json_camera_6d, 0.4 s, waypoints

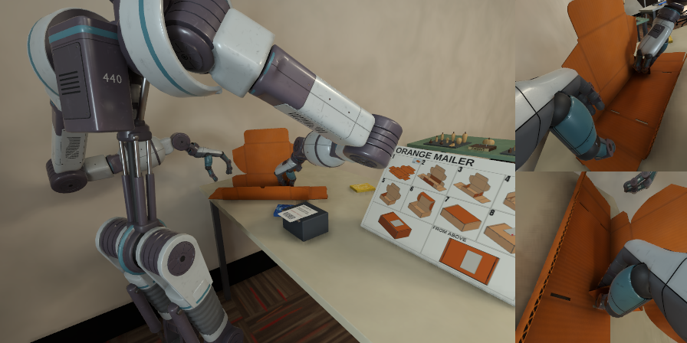R 150 72 1277, 26 77 58, -86 -8 50, 0, tips 17 48 152, 25 65 154, 6 65 153. L -174 13 1282, 37 90 22, -74 43 -53, 60, tips 21 -18 153, 30 -98 155, 6 -98 154. Base. Camera 481, -9 -95 -29
{"right": {"position": [0.150, 0.072, 1.277], "rotation": [-0.435, 0.632, -0.642, -0.862, -0.085, 0.500], "gripper": 0.000, "thumb": [0.017, 0.048, 0.152], "index": [0.025, 0.065, 0.154], "middle": [0.006, 0.065, 0.153]}, "left": {"position": [-0.174, 0.013, 1.282], "rotation": [0.567, -0.036, -0.823, -0.736, 0.426, -0.525], "gripper": 0.060, "thumb": [0.021, -0.018, 0.153], "index": [0.030, -0.098, 0.155], "middle": [0.006, -0.098, 0.154]}, "base": [0.000, 0.000, 0.000]}

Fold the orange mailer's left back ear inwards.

{"right": {"position": [0.154, 0.093, 1.283], "rotation": [-0.436, 0.616, -0.656, -0.862, -0.076, 0.501], "gripper": 0.000, "thumb": [0.026, 0.079, 0.139], "index": [0.029, 0.045, 0.145], "middle": [0.007, 0.055, 0.149]}, "left": {"position": [-0.204, 0.047, 1.334], "rotation": [0.725, -0.209, -0.656, -0.510, 0.478, -0.716], "gripper": 0.062, "thumb": [0.021, -0.017, 0.153], "index": [0.029, -0.099, 0.155], "middle": [0.006, -0.099, 0.154]}, "base": [0.000, -0.001, 0.000]}
